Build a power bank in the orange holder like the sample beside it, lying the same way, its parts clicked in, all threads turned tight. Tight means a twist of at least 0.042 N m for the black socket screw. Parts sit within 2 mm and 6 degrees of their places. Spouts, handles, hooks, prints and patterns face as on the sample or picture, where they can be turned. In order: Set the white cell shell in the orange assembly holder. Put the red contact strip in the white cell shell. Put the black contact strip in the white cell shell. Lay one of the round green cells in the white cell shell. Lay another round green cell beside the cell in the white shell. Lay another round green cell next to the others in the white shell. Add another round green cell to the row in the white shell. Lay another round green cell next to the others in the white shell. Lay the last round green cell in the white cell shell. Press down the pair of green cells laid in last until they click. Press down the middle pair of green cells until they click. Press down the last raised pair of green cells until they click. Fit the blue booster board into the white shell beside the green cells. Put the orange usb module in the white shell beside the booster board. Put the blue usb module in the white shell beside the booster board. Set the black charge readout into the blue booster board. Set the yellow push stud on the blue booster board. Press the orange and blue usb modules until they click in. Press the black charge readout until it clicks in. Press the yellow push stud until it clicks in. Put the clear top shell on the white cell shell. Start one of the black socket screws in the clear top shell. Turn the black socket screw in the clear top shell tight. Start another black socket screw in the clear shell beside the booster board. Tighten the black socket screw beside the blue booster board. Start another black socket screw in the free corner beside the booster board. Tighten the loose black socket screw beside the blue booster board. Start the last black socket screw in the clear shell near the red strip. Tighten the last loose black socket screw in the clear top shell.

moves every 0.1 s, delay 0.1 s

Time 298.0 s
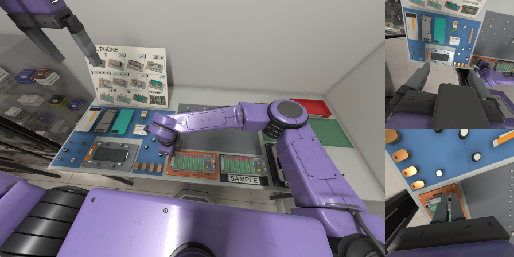C558 R480635303500600500513500599012e563571303 L426548332500600500599500488094e387527265 E507558

R500499500500431500500
R500500500499431500500
R500500499499431500500
R500500499500430500500e498489499
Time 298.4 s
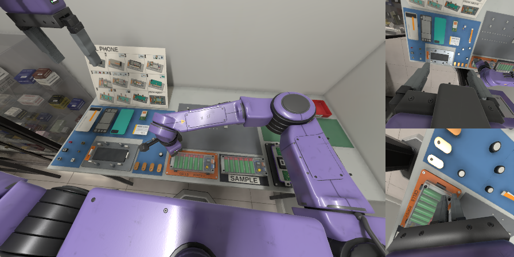C558 R480635303500600500425500566012e562564302 L426548332500600500599500488094e387527265 E507558

R500499500500430500500
R501500500500430500500
R501500500500431500500
R500500500500432500500
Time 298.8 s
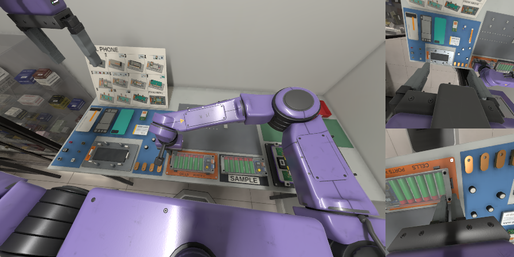C558 R480636303500600500401500485012e561560302 L426548332500600500599500488094e386527265 E507558

R500500500500438500500
R500500500500447500500
R500500500500466500500
hold
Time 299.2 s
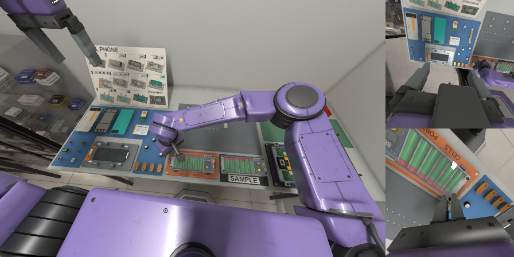C558 R480636303500600500437500422012e560557301 L426548332500600500599500488094e386527266 E507558

hold
hold
R500500500500515500488
R500500500500531500500
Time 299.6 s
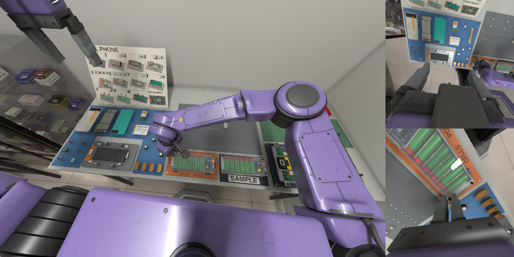C558 R480636303500600500443500418012e560557301 L426548332500600500599500488094e386527265 E507558

R501500500500549500500
R500500500500560500500e503511502
R500500500500567500500
R500500500500569500500
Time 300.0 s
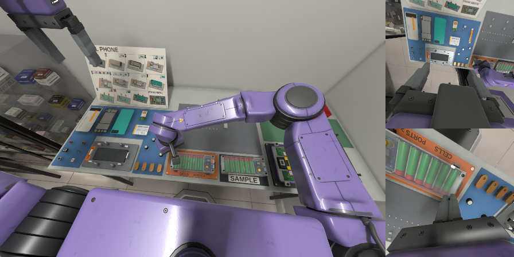C558 R480636303500600500406500466005e561560302 L426548332500600500599500488094e386527265 E507558

R500500500500570500500
R500500500500570500500
R500500500500570500500e504517502
R500500500500569500500
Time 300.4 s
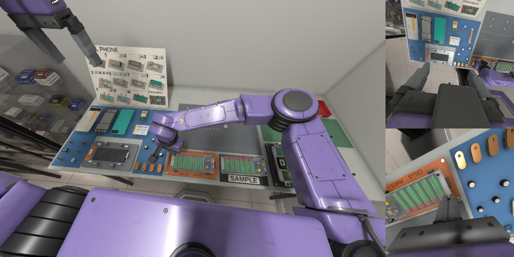C558 R480636303500600500414500551005e562565302 L426548332500600500599500488094e386527266 E507558

R500500500500569501500
R500500500501569501500
R500500500500570500500
R499500500500570500500
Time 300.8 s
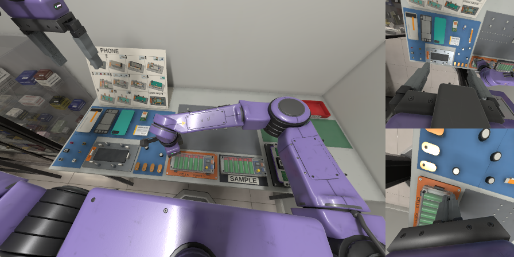C558 R480637303500600500472500596005e563571303 L426550332500600500599500488094e386528266 E507558

R499500500500570500500
R499500500500570500500
R500500501500569500500
R500500501500569500500
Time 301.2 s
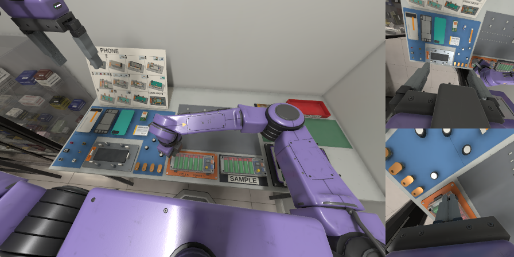C558 R480637303500600500565500576005e563578302 L426550332500600500599500488094e386528266 E507558

R500500501501570500500e501522498
R500500501501570500500
R500500501501570500500
R500500501500569500500
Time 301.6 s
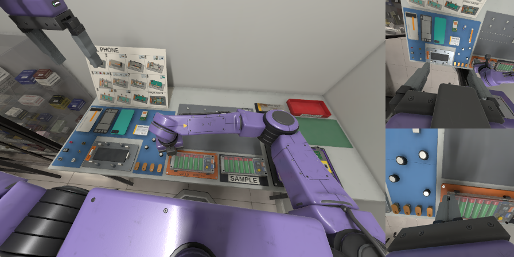C558 R480636303500600500600500499005e563584302 L426548332500600500599500488094e387527266 E507558

R500500501500569500500
R500500501500570500500
R500500501500570500500
R500500501500569500500
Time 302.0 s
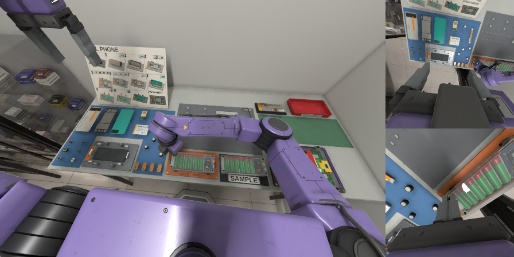C558 R480636303500600500564500423005e563592300 L426548332500600500599500488094e387527266 E507558

R500500501500562500500
R500500501500552500500
R500500500501533500500
R500500500501516500500
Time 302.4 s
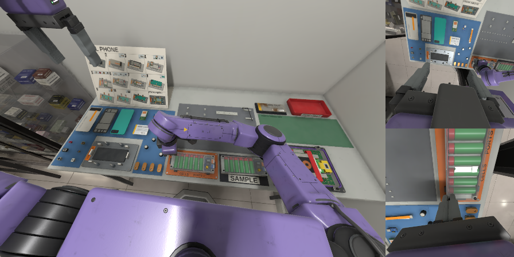C558 R480636303500600500501500400005e562597298 L426548332500600500599500488094e387527266 E507558

hold
hold
hold
R500500500500485500510
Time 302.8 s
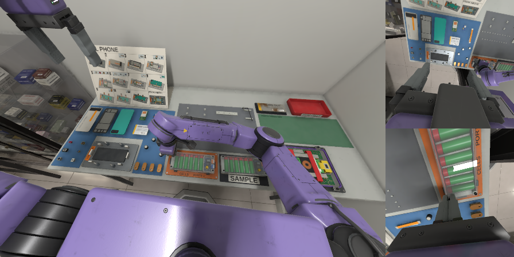C558 R480636303500600500487500401005e561598297 L426548332500600500599500488094e386527266 E507558

R500500500500469500507
R500500500500450500500e503488504
R500499500500439500500
R500500500500433500500
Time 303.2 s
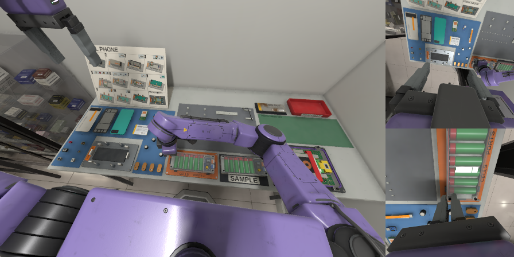C558 R479636303500600500529500404012e562594299 L426548332500600500599500488094e386527265 E507558

R501500500500431500500
R501500500500431500500
R501499500499431500500
R500499500499431500500
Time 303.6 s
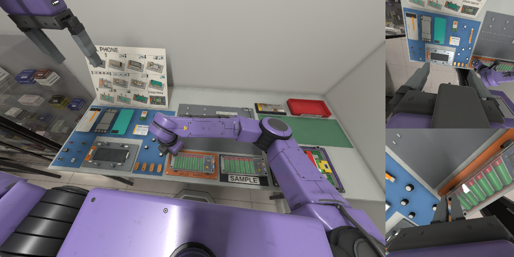C558 R480636303500600500586500450012e563588300 L426549332500600500599500488094e386527265 E507558

R500499500500431500500
R500500500500430500500
R500500500500430500500
R500500500500430500500
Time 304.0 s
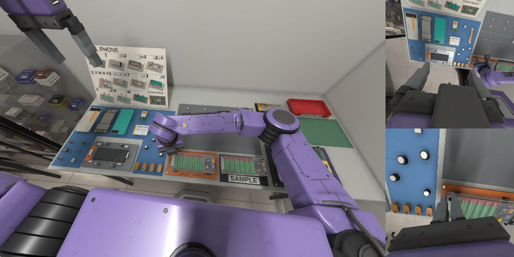C558 R480636303500600500590500544012e563578302 L426549332500600500599500488094e386527266 E507558

R500500500500431500500e500485501
R500499500500431500500
R500499500499431500500
R500500500499430500500
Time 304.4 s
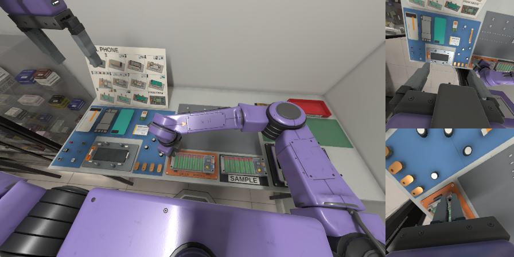C558 R479636303500600501524499597012e563572303 L426549332500600500599500488094e386527266 E507558

R500500500500430500500
R500500500500430500500
R500500500500431500500
R500500500499431500500
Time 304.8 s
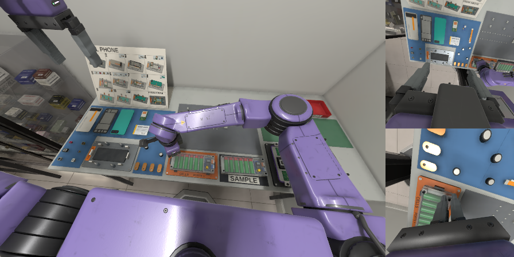C558 R479636303500600500441500581012e562566302 L426549332500600500599500488094e386527266 E507558

R500499500499431500500
R501499500500430500500
R501500500500430500500e500492499
R500500500500430500500
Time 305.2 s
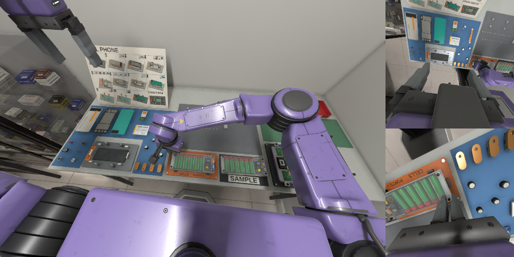C558 R480636303500600500400500507012e561561302 L426549332500600500599500488094e386527266 E507558

R500500499500432500500
R500500500500438500500
R500500500500447500500
R500500500500466500500
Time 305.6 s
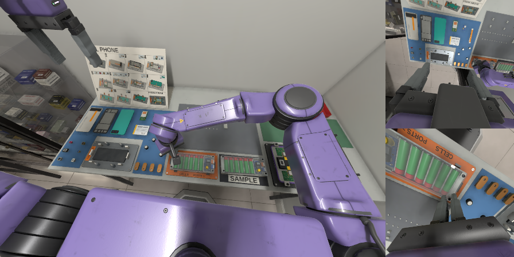C558 R480636303500600500422500438012e560559301 L426549332500600500599500488094e386527266 E507558

hold
hold
hold
R500500500500515500488
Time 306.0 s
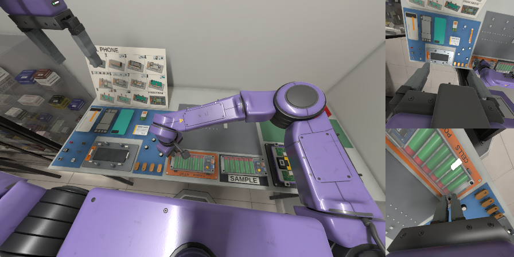C558 R479636303500600500444500417012e560557301 L426549332500600500599500488094e386527266 E507558

R500500500500531500500
R500500500500549500500
R500500500500560500500
R500500500500567500500
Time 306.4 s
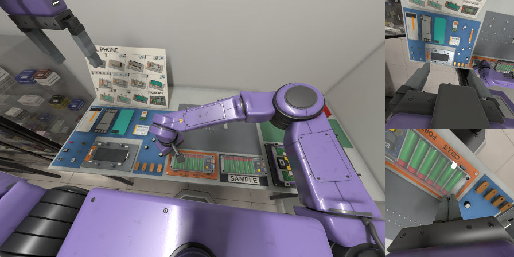C558 R480636303500600500415500447005e560559302 L426549332500600500599500488094e386527266 E507558

R500500500500569500500
R500500500500570500500
R500500500500570501500
R500500500500570501500e505518502
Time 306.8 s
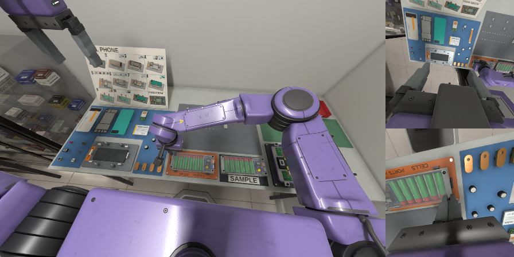C558 R480636303501600500402500520005e561562302 L426549332500600500599500488094e386527266 E507558

R500500500500569501500
R500500500500569500500
R500500500500570500500
R499500500500570500500
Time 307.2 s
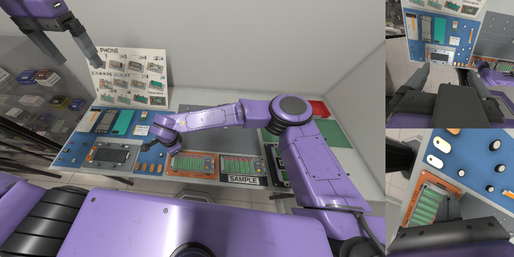C558 R480637303500600500462500592005e562570303 L426549332500600500599500488094e386528266 E507558

R499500500500570500500
R499500500500569501500
R499500500500570501500
R499500501500570500500
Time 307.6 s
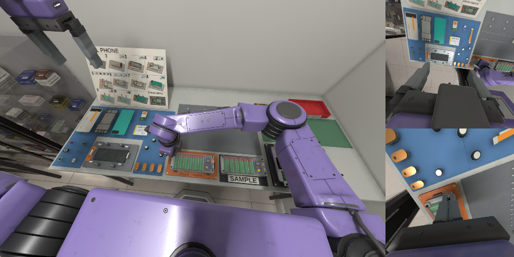C558 R480637303500600500547500589005e563576303 L426549332500600500599500488094e386528266 E507558

R499500501500570500500
R500500501501569500500e500521498
R500500501501569500500
R500500501500570500500
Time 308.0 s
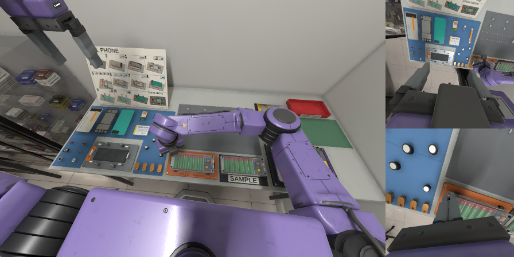C558 R480636303500600500598500521005e563582302 L426549332500600500599500488094e386527266 E507558

R500500501500570500500
R500500501500570500500
R500500501500569500500
R500500501500569500500
